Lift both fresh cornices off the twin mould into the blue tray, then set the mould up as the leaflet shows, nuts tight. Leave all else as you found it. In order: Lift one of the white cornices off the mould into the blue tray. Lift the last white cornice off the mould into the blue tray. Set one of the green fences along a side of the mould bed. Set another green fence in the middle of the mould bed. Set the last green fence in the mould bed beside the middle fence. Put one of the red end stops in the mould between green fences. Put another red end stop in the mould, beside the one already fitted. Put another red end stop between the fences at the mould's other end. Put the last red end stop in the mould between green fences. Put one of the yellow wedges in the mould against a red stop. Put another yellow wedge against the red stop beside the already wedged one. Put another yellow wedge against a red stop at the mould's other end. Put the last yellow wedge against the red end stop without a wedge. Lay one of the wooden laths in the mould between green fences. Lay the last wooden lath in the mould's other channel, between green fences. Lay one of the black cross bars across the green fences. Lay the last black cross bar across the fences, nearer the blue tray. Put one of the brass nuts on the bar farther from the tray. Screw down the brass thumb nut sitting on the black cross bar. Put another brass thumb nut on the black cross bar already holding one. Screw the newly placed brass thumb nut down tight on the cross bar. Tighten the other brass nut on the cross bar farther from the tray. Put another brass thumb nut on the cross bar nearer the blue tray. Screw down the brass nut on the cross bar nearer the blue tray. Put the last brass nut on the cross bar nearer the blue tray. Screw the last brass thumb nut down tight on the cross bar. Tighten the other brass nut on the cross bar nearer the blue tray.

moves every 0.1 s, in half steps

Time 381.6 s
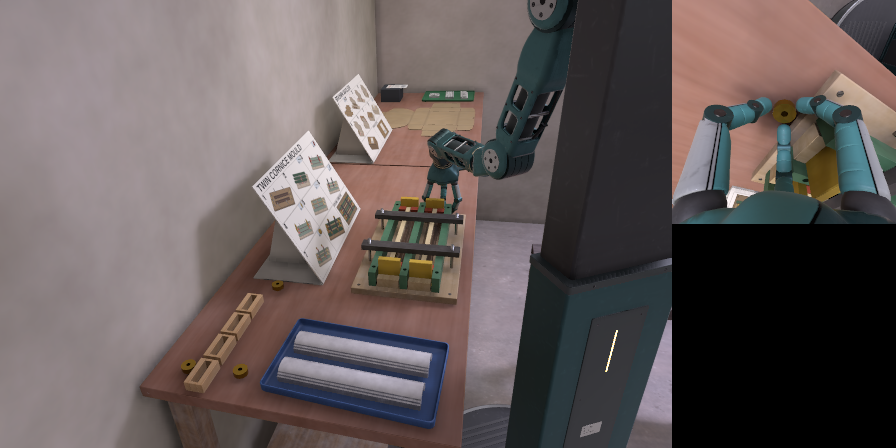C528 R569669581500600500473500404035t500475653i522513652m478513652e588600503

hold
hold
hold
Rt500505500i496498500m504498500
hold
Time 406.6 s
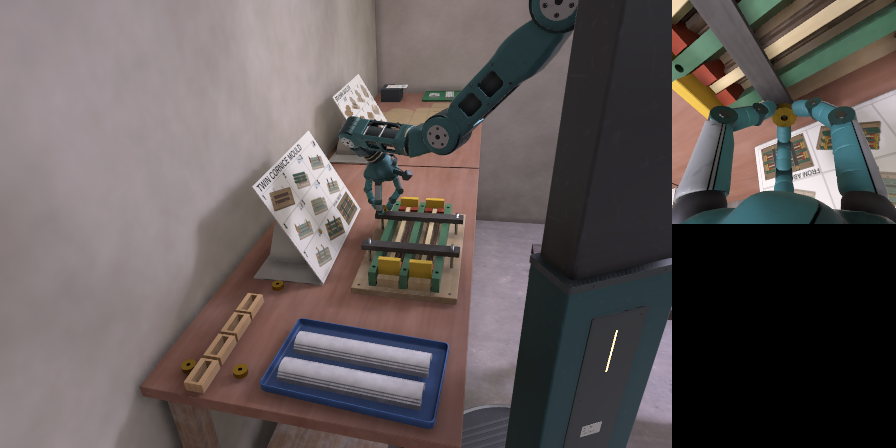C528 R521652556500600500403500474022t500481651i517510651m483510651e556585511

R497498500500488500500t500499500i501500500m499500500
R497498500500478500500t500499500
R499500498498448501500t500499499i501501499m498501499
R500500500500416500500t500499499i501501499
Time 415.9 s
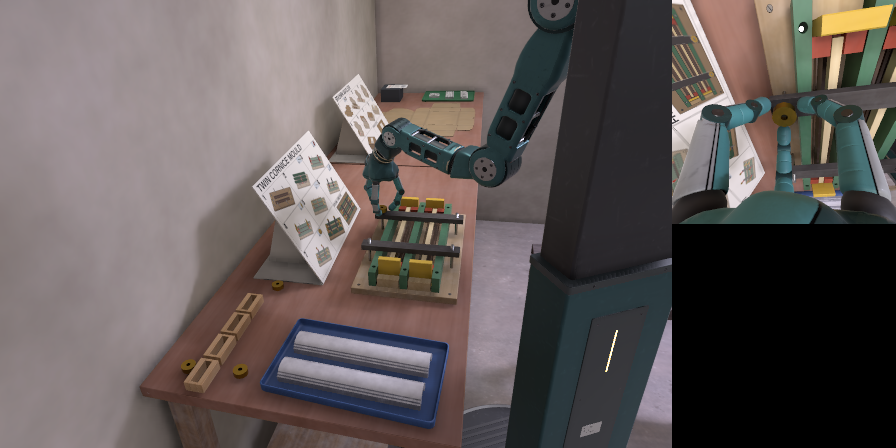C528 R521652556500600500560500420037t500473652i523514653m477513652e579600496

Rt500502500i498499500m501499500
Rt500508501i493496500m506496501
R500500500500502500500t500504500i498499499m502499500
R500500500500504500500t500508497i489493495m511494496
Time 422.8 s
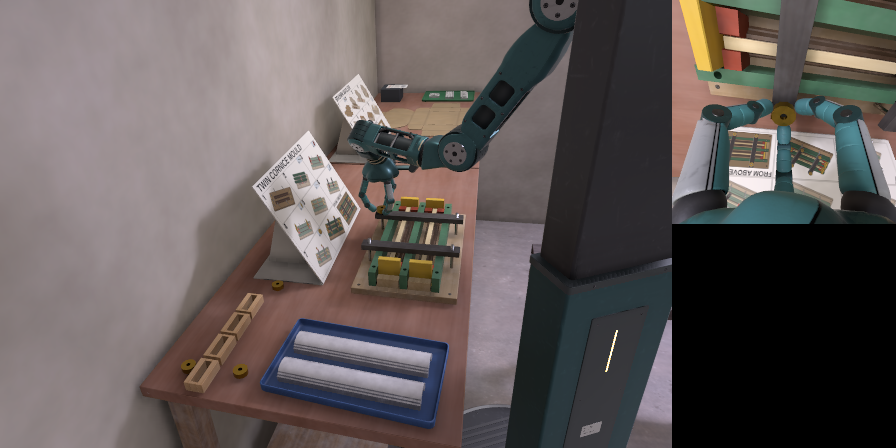C528 R521653556500600499446499416031t500476650i521512651m480511651e565594502

R502500499500396500500t500499501i501501501m498501501
R503500500500396500500t500498501i502501501m497502501
R501500502501396502500t500498501i502501501
R501500502501396502500t500498501i502501501
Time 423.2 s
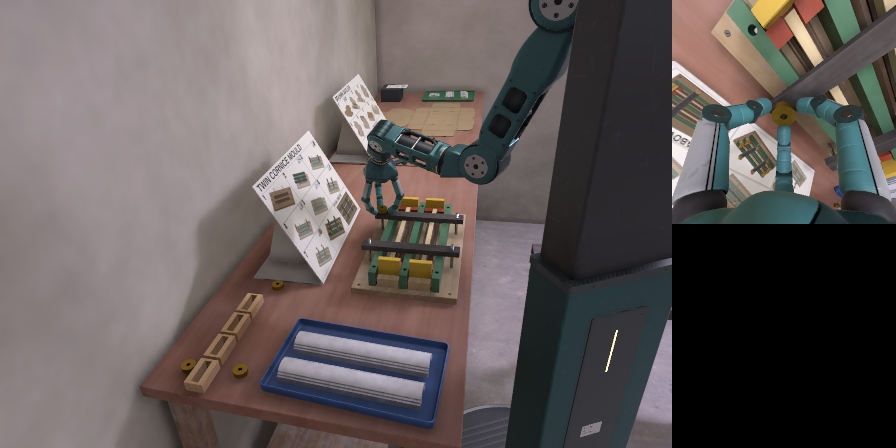C528 R521653555500600499518499402035t500474651i523513652m478513651e575599497

R500500500501402502500t500498501m498501501
R501500502503436500500
hold
R500500500500496500500
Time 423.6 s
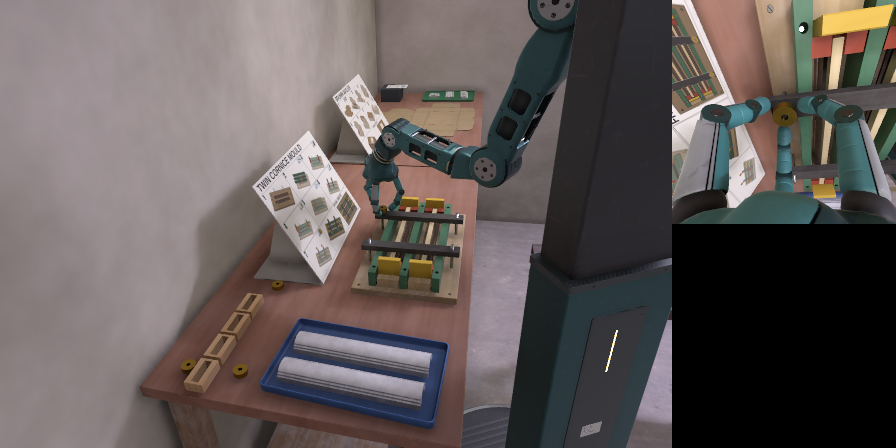C528 R521653556500600501560501420038t500473652i524514652m476514652e579600496

hold
hold
Rt500503500i498499500m502499500
R502500499500502500500t500508500i493496500m507496500
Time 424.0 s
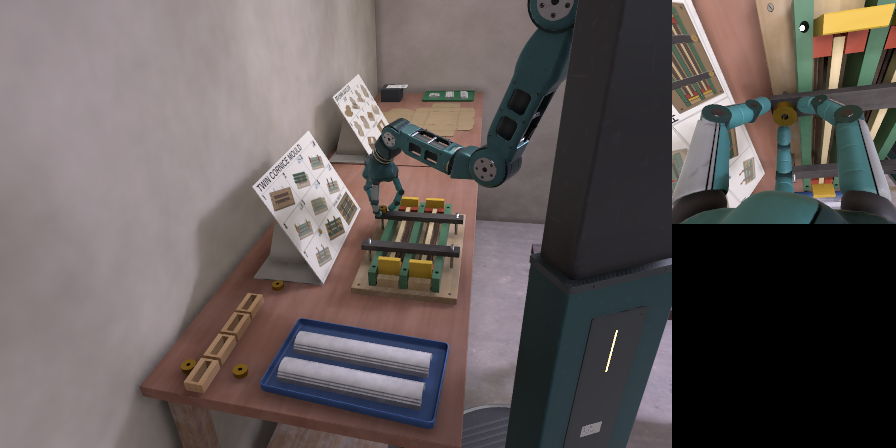C528 R521653556500600500560500420036t500474652i523513652m477513652e579600496

R502500499500506500500t500503499i497498499m503498499
R500500500500508500500t500512495i484491493m516491493
R500500500500516500500t500503500i500500501m503498500
R500500500500528500500t500498501i500500501m499501501
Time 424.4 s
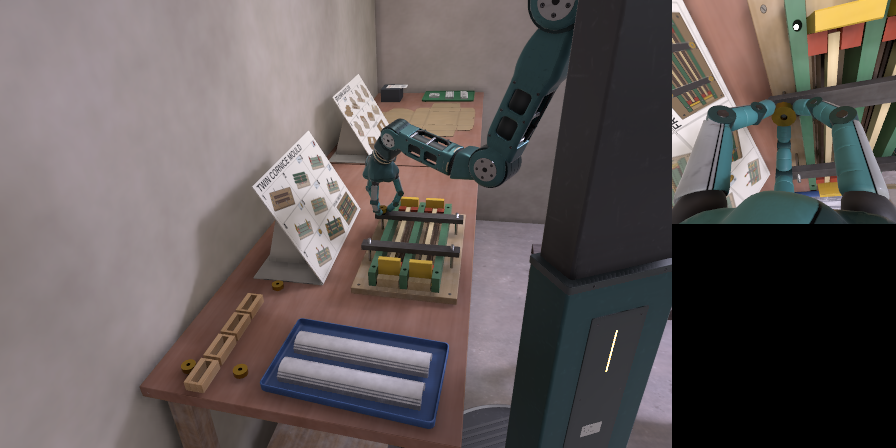C528 R521653556500600500553500415026t500479652i519511652m482510652e579600496

R500500500499558498500t500509496i486492493m513493494
R500502500499584498500t500520489i472484481m526485482
R498500501500598500500t500521488i474485482m526485482
R498498501500602500500t500523487i473485481m528484480
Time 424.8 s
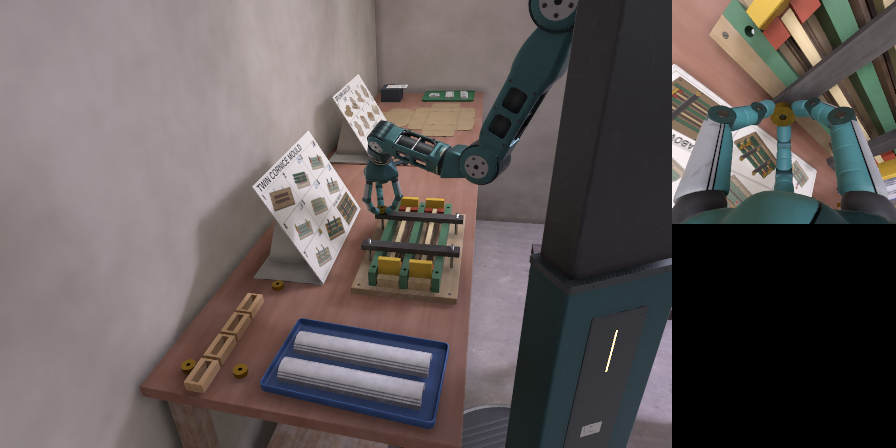C528 R521653555500600499506499400022t500479651i516509651m484509651e574599497

R500498503500602500500t500526485i471483478m530483477
R500498503500602500500t500527484i470482477m531482476
R500498503502602499500
R501498502500602500500
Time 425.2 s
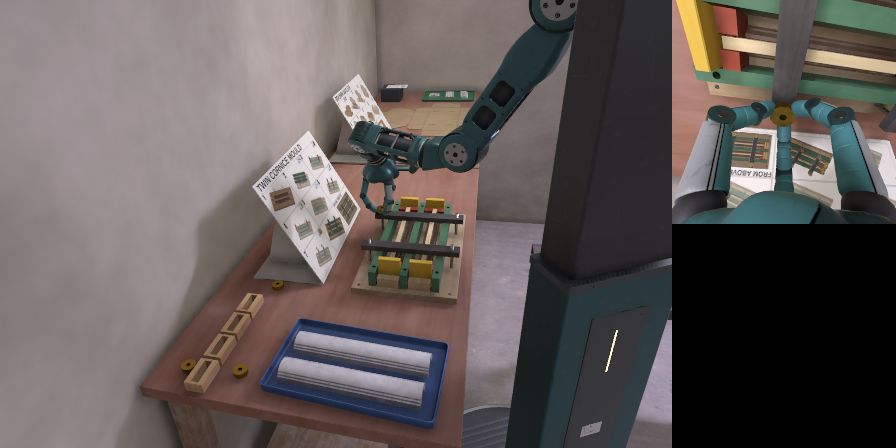C528 R521653555500600500431500427021t500480651i516509651m484509650e564593503

R501498502500602500500
R501496502497596500500
R501496502499562498500
hold
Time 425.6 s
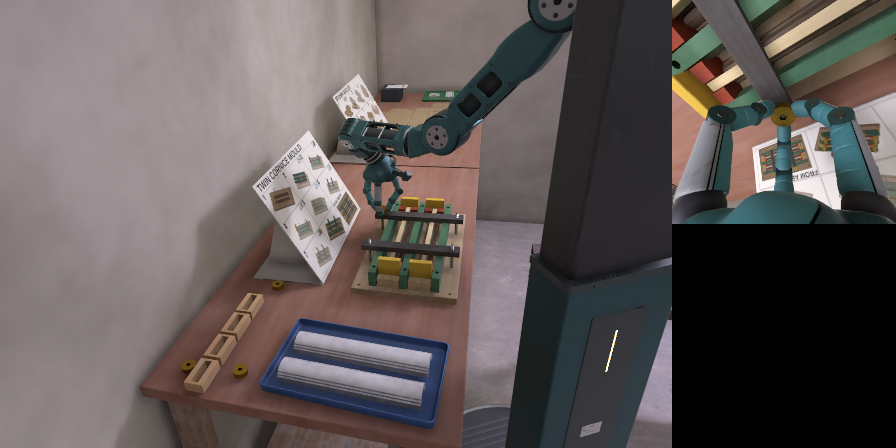C528 R521653556501600500404501473021t500480651i516509651m484509650e555585511

R503496500498504501500
hold
hold
R503496500500490500500t500521489i477486485m524485483
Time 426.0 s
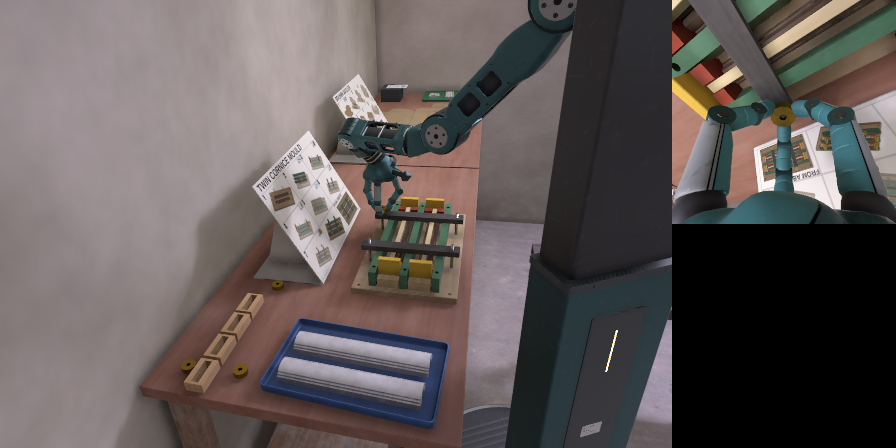C528 R521653556501600500403500474021t500480651i516509651m484509650e555585511

R503496500501480502500t500507497i491495496m509494496
R503494500501474502500t500499500i501500500m499500500
R503490500498472501500t500499500
R503476500498472501500t500498499i501501499m499501499
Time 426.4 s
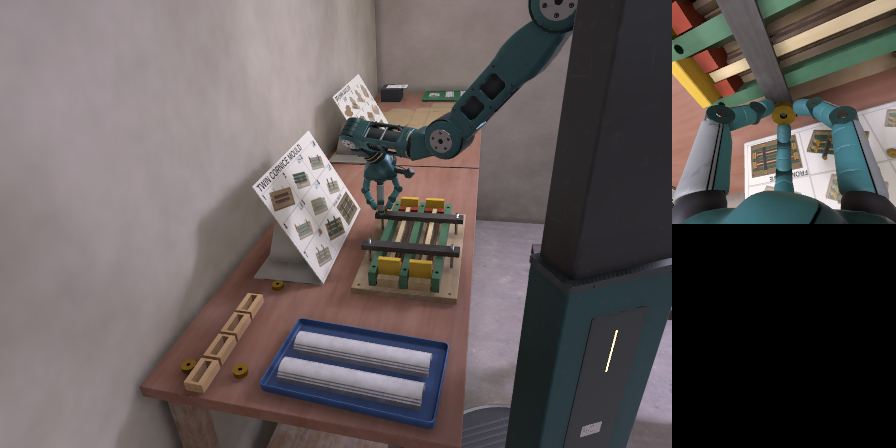C528 R521652556500600500409500457027t500478651i519511652m482511651e557587509

R500466500498474501500t500498500i501500499m499501499
R502474499500482500500t500496500i504502500m496503500
Rt500496501i505503501m494503501
Rt500496501i505503501m495503501
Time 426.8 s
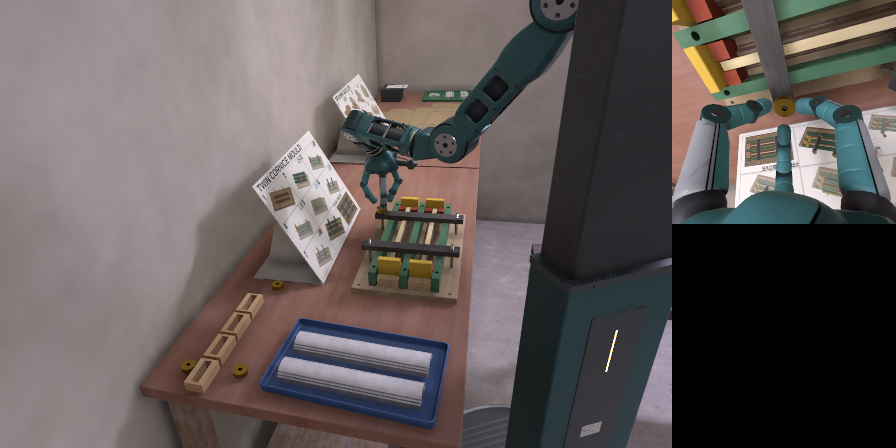C528 R521647556500600500414500449033t500475651i521512651m479512651e559589507

R497502500t500497501i504502501m496502501
hold
Rt500498501
R502498499500498500500
R503496498500496500500
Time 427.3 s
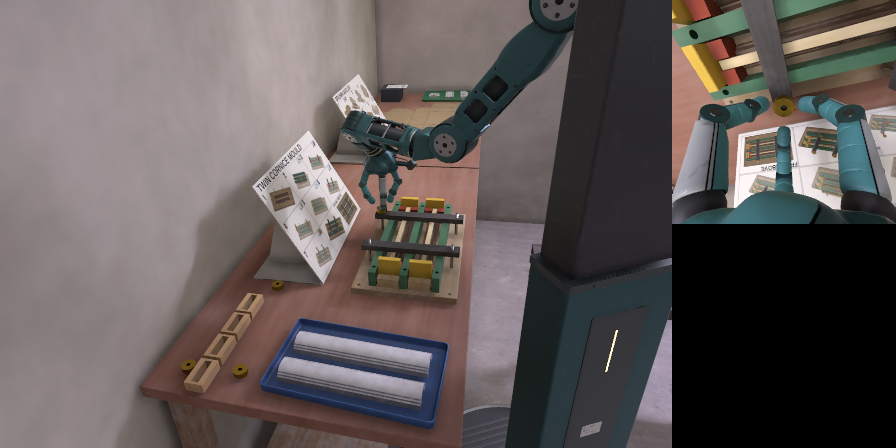C528 R521647556500600500415500448041t500471653i525514652m475514652e559589507

R505494494500488500500
R510492490500478500500
R514494485500470500500
R517496483500466500500
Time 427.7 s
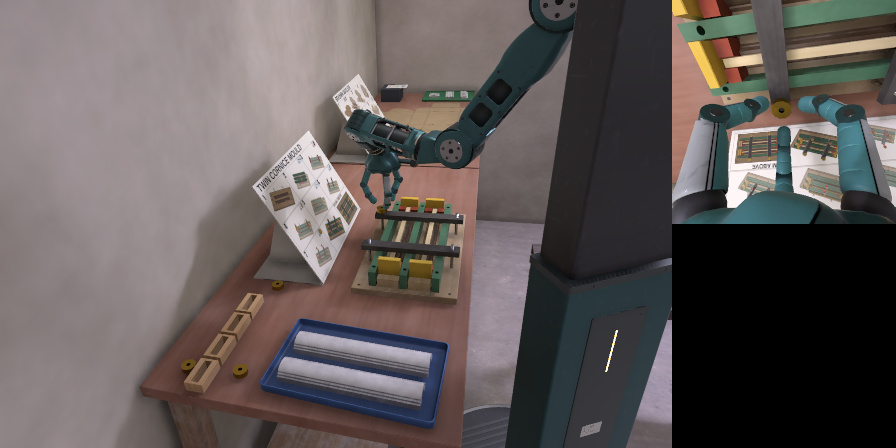C528 R523646554500600500423500437041t500471653i525514652m475514652e562592504

R519498482500464500500
R519498482500464500500
R517500483500464500500
R517500483500464500500
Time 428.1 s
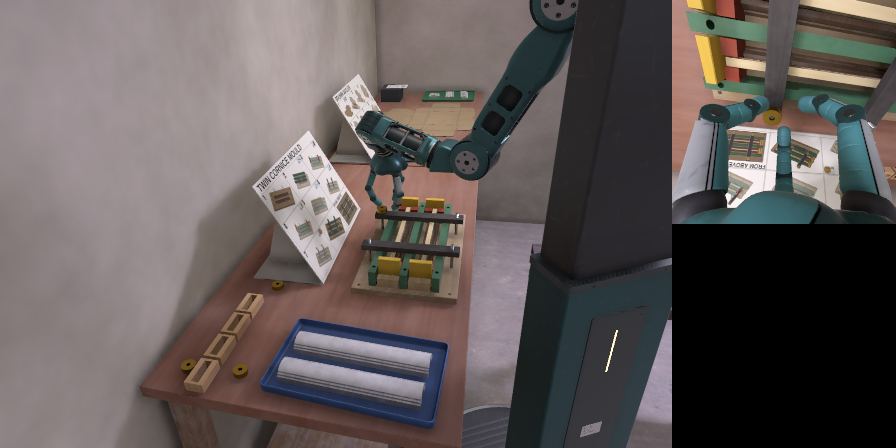C528 R526646550500600500441500419041t500471653i525514652m475514652e569597498

R517502483500464500500
R517502483500464500500
R517504483500466500500
R514502485500470500500
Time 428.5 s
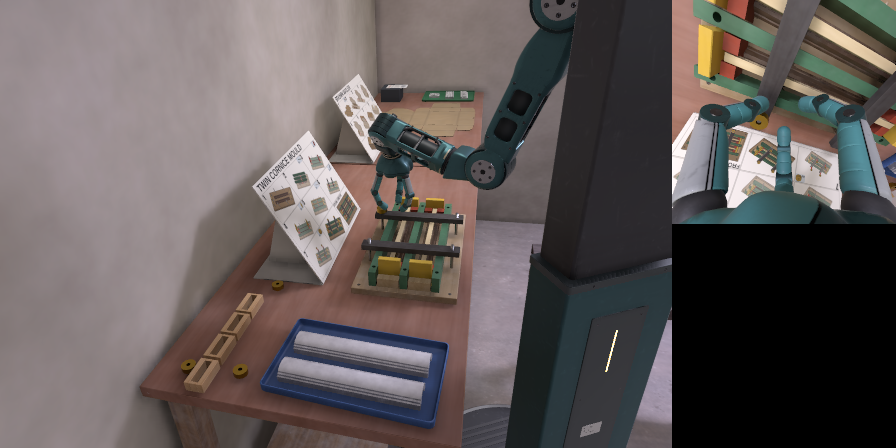C528 R530646547501600500461500408041t500471653i525514652m475514652e577600493

R510502490500480500500
R505502496501488502500
R502502499
hold
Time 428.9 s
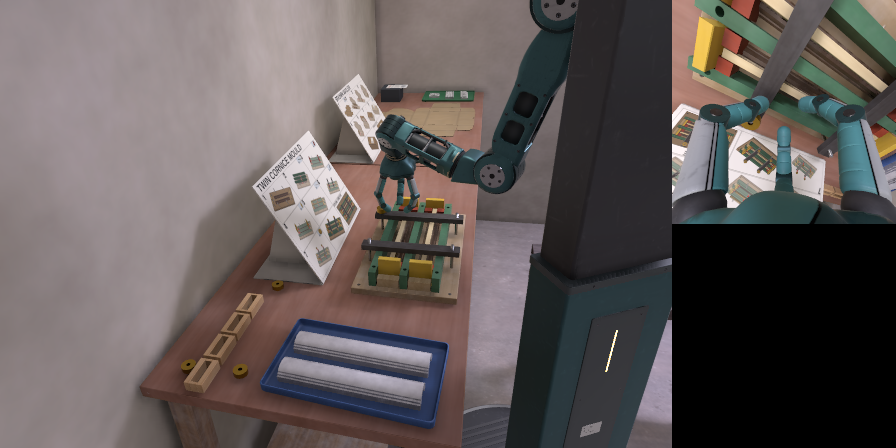C528 R531646545500600501474501403041t500471653i525514652m475514652e580602491

hold
hold
B500500503
B500500512
B500500526
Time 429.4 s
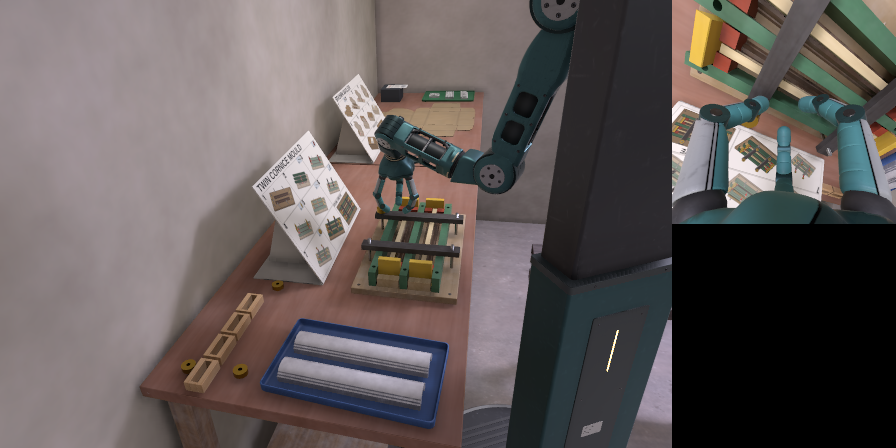C528 R530646544500600500476500403041t500471653i525514652m475514652e580602490

R499500498 B500500540
B500500552
B500500562
R499500498 B500500570
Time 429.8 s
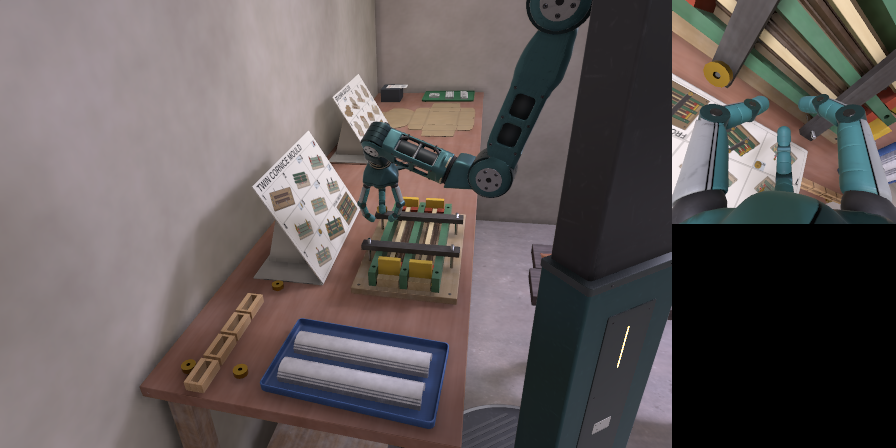C528 R517646531500600500491500400041t500471653i525514652m475514652e575602487

B500500576
B500500579
B500500579
B500500577
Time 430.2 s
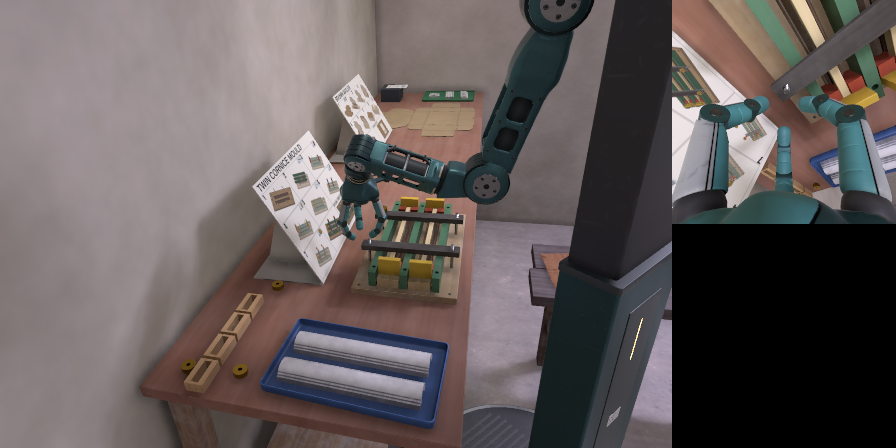C528 R503646510500600500514501401041t500471653i525514652m475514652e570602480

B500500572
B500500566
B500500556
B500500545
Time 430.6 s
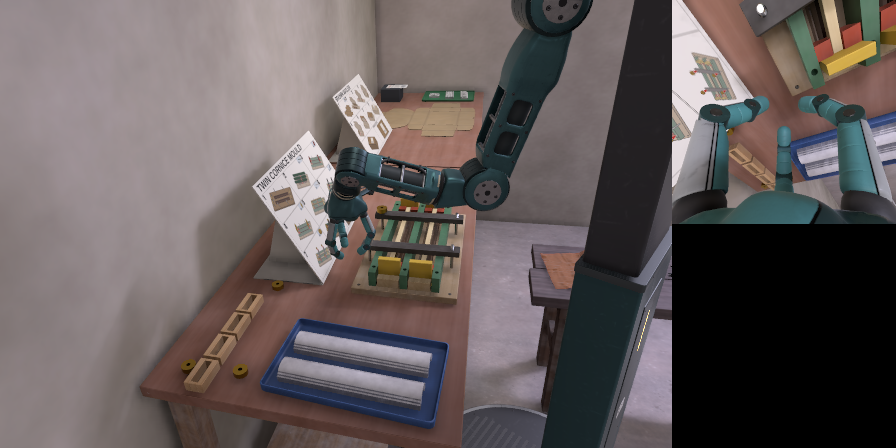C528 R496646491500600501531501405041t500471653i525514652m475514652e566602473

B500500531
R500500502 B500500518
B502500509
R502500504 B509500514
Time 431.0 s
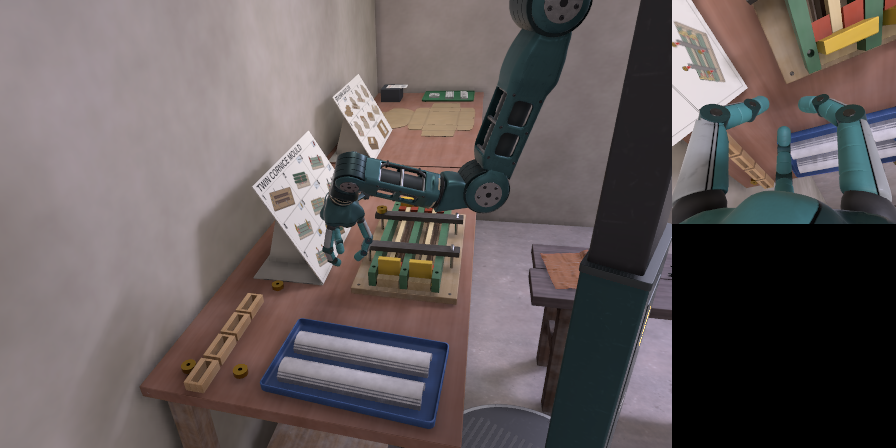C528 R494646486500600501536501407041t500471653i525514652m475514652e565602471

R500500502 B521500528
B532501546
R492504502498500498500 B541502560
B547503570
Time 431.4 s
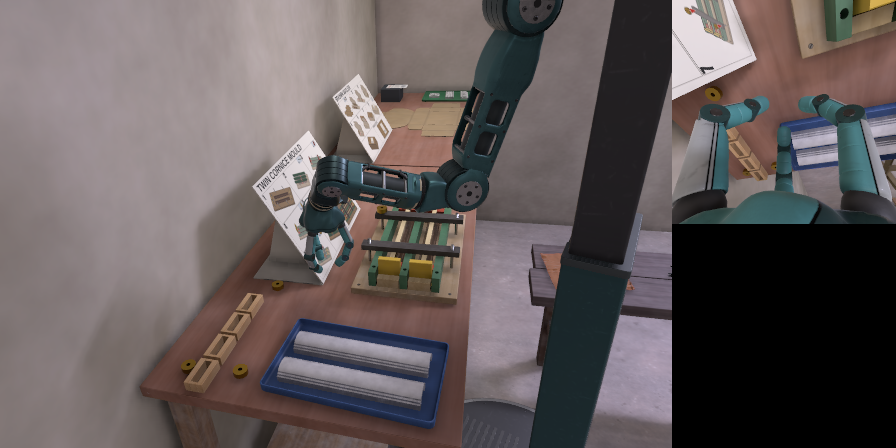C528 R483646480499600500546500411041t500471653i525514652m475514652e555602473

B550503573
R498500498 B549503572
B546503567
B540502558
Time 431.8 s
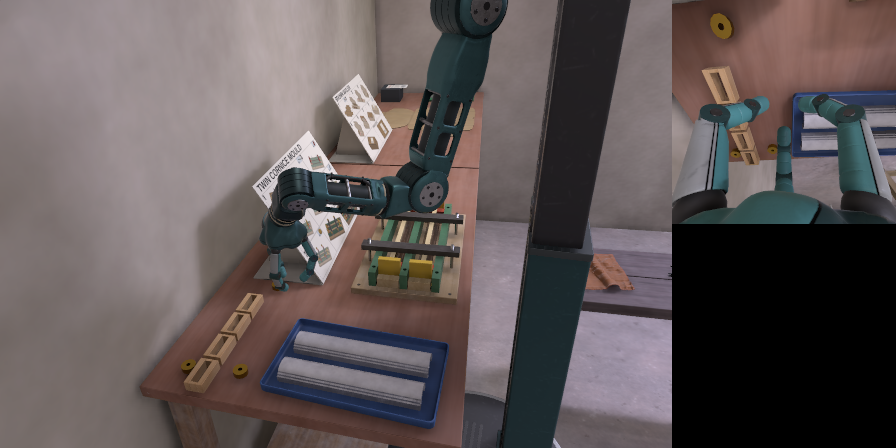C528 R463646466500600500564500423041t500471653i525514652m475514652e536601474

B531502544
B520501529
B509501513
R505496502
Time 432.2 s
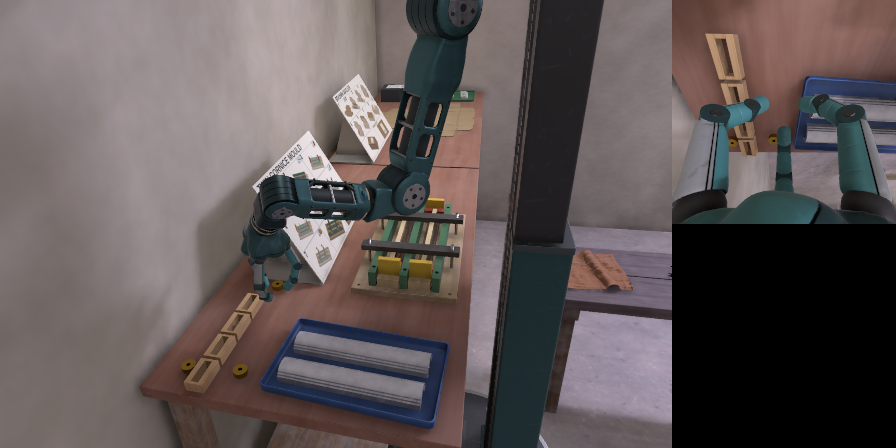C528 R455647458501600500571499429041t500471653i525514652m475514652e527601473

hold
R504498502
hold
hold
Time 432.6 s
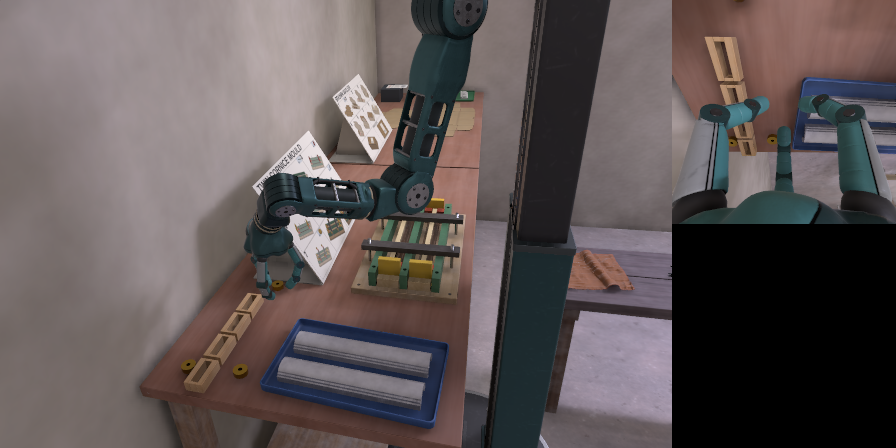C528 R457646459500600500570500429041t500471653i525514652m475514652e527602474

hold
hold
hold
B500500500 E498500
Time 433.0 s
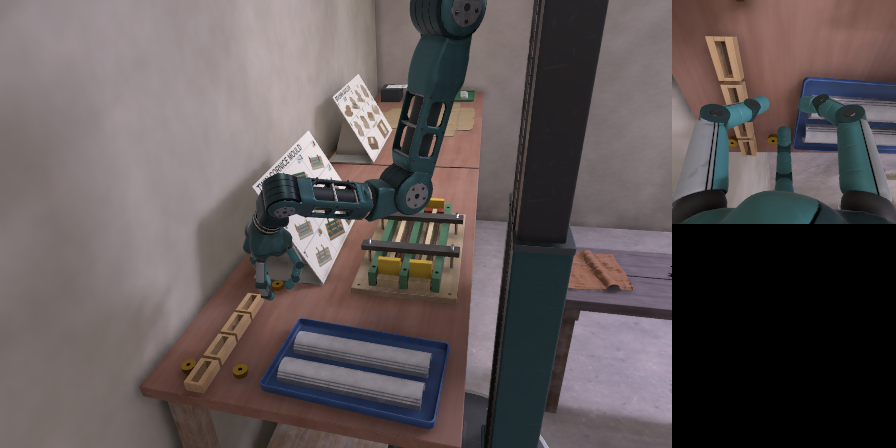C528 R456646459500600500570500429041t500471653i525514652m475514652e527602474

E482500
E453500
E418500
E389500
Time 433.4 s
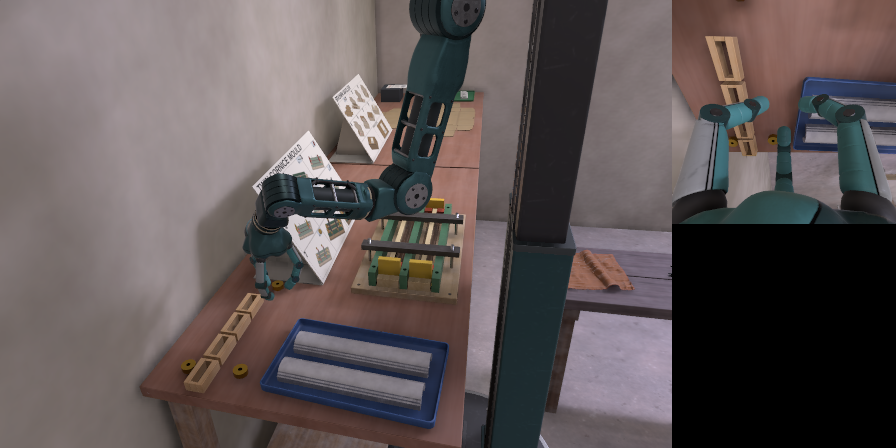C528 R456646459500600500570500429041t500471653i525514652m475514652e527602474

E375500
E377500
E398500
E432500
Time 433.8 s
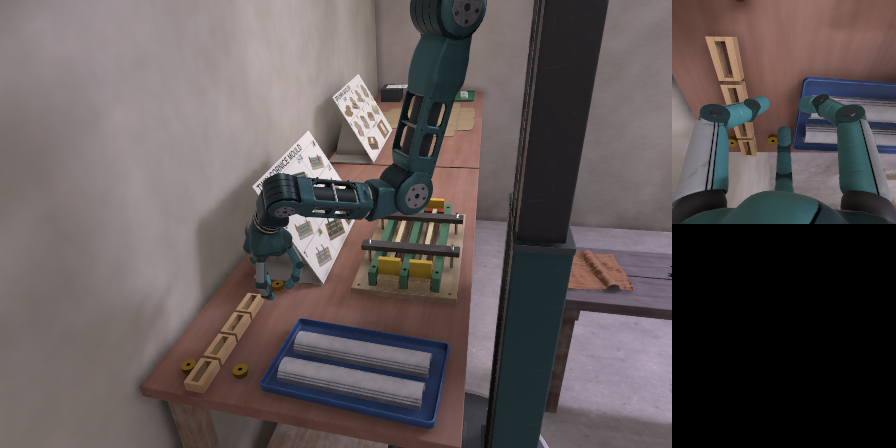C528 R456646459500600500570500429041t500471653i525514652m475514652e527602474

hold
hold
hold
hold
hold
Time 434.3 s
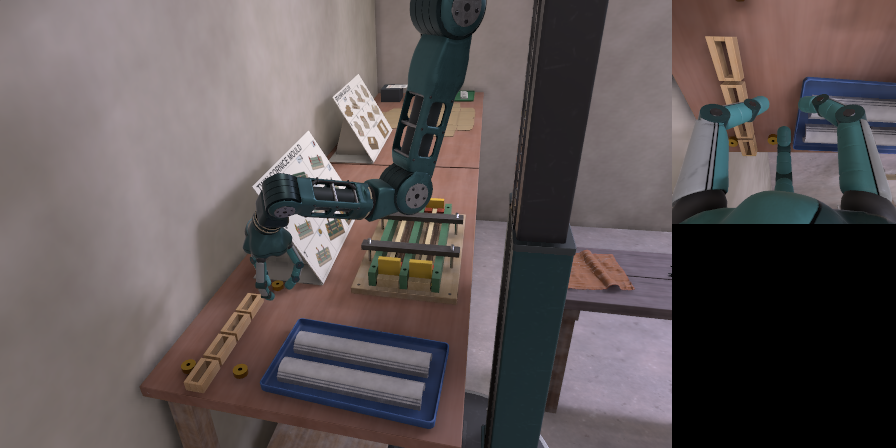C528 R456646459500600500570500429041t500471653i525514652m475514652e527602474

hold
R495502493500498500500t500501500
R491506482500492500500
R481512460500482500500
R472520440500474500500
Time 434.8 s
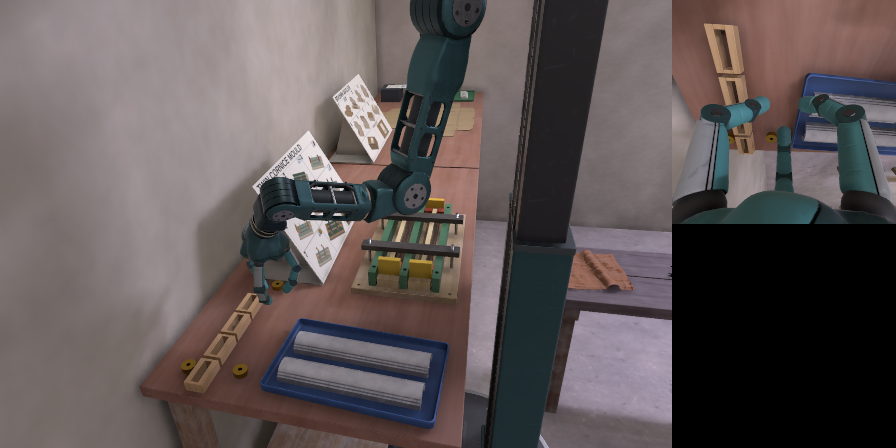C528 R455647456500600500573500432040t500472653i525514652m475514652e526601472

R461530423500468500500
R456536414500464500500
R455540412498464501500
R458544415498464501500
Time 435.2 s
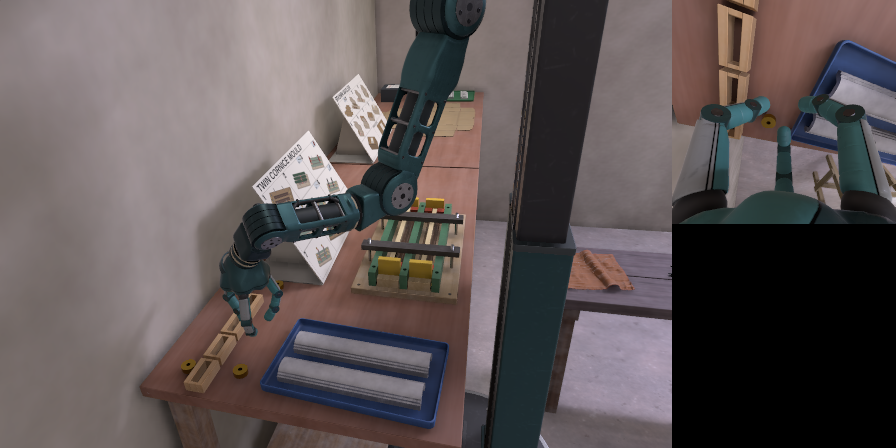C528 R447654440501600500587500451040t500472653i525514652m475514652e517597464

R464546424498468501500
R468542435499472503500
R478530457499482503500
R490518478
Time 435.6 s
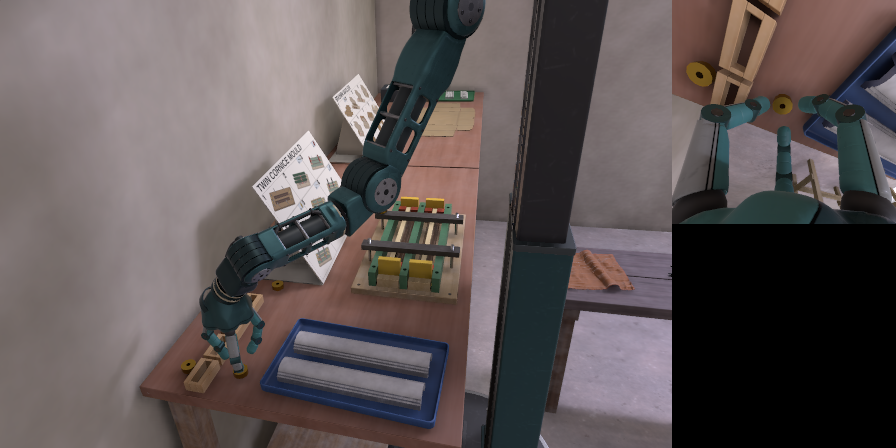C528 R439663426501600500596500471040t500472653i525514652m475514652e509590456

R497508492498498501500
hold
hold
hold
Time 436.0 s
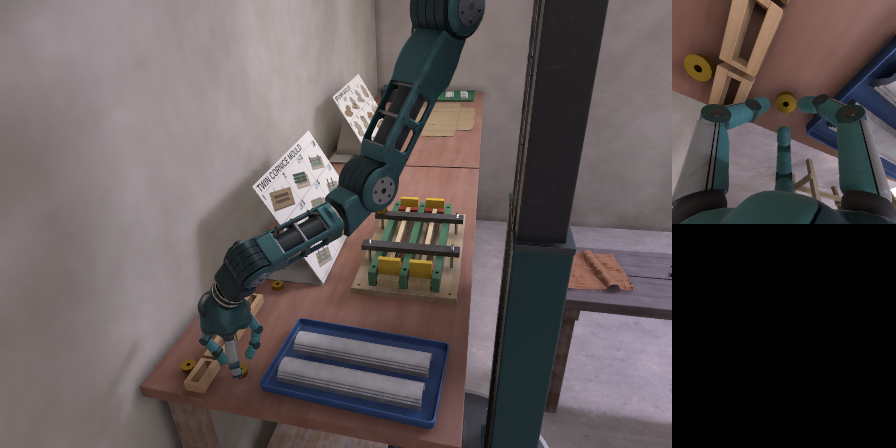C528 R439664424500600500596500472040t500472653i525514652m475514652e508590456

hold
R499500503
R501502504
R501510504
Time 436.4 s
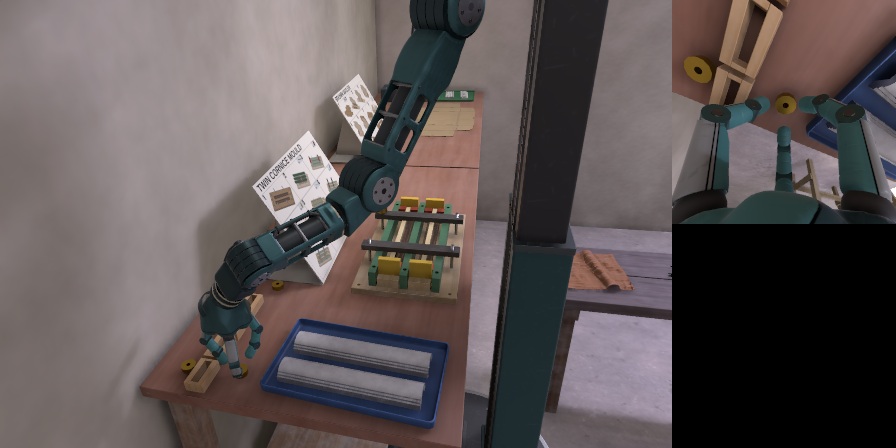C528 R439664424500600500596500472040t500472653i525514652m475514652e508590456

R503518503
R501524502
R501526502
R500520500
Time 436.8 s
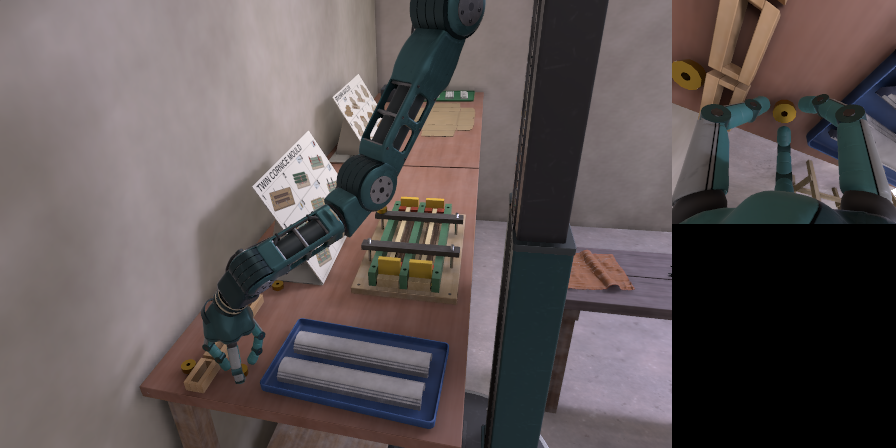C528 R439669425500600500596500472040t500472653i525514652m475514652e507589455

R500512500
R500504500
hold
hold
Rt500506500i496498501m504498501
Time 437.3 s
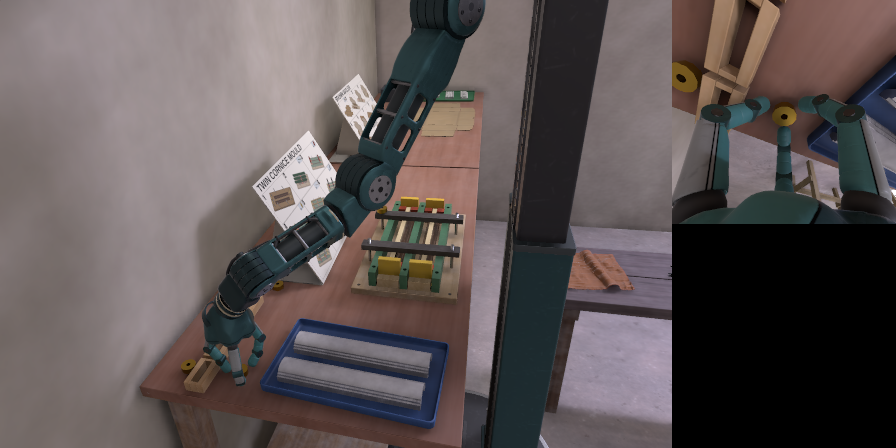C528 R439670425500600499596500472040t500472653i525514652m475514652e507588455

Ri491495501m509495501
Rt500506500
Rt500506500i494497500m505497500
Rt500505498i495497497m505497497
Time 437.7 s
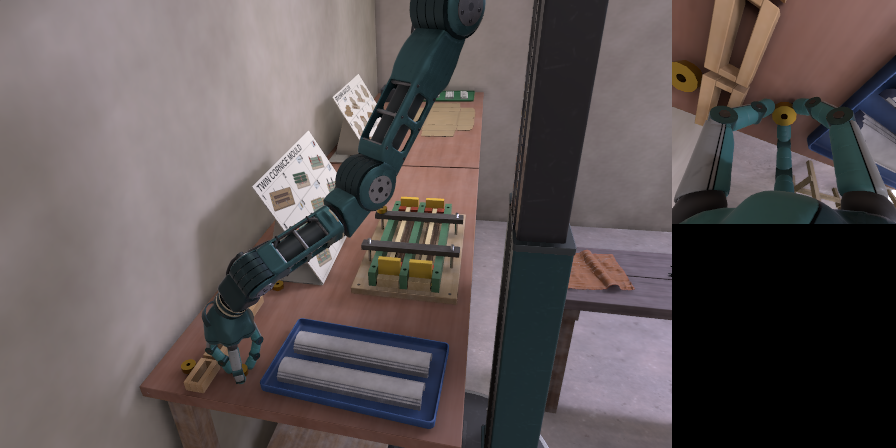C528 R439670425500600500596500472026t500479653i518511654m482511654e507589455

Rt500512494i485491491m515492491
Rt500517491i477487486m523487486
hold
Rt500521489i472484481m527484482
Rt500523488i470483479m529483480
hold
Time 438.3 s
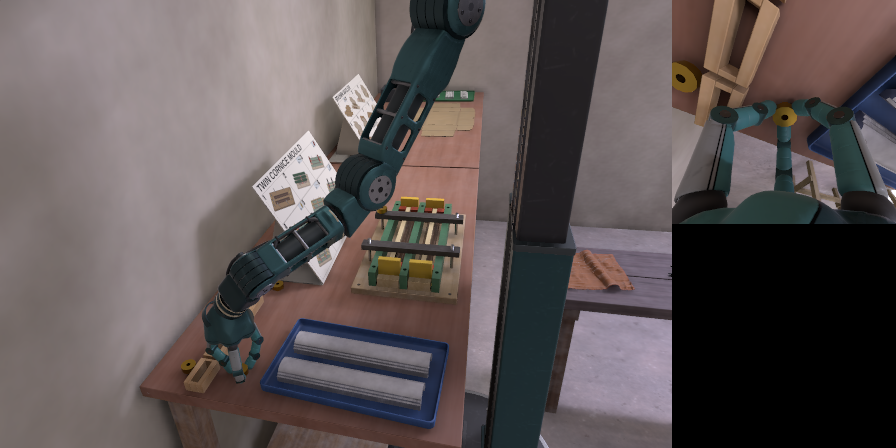C528 R439670425500600500596500472022t500481652i517510652m483510652e507589455

R500498500
R500492500
R502484506t500521488i471484480m528484481
R508472516500504500500
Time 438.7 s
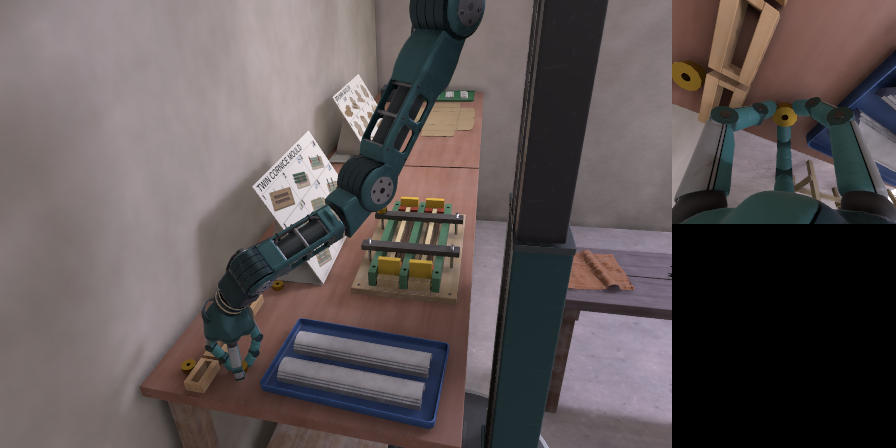C528 R439668425500600500596500472022t500481651i517510652m483510652e508589456

R519466536499512498500
R535466560498522494500
R550472578498530494500t500522488i470483479m529484480
R561474584498534494500i469483478m530484479
